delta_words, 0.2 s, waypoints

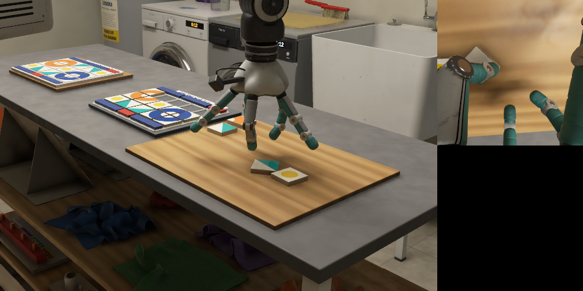R 78 379 1042, 0 100 1, 33 -1 94, 58, tips 0 -37 147, 113 -37 129, 22 30 146, -22 30 147, -111 -36 131. Base. Camera 436, 0 36 93, 100 -1 0

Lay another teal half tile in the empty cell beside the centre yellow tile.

R right 12 down 8 near 47 ccw 6 open 1t500500500i501500499m500501501r500501501l498499498 B499501500
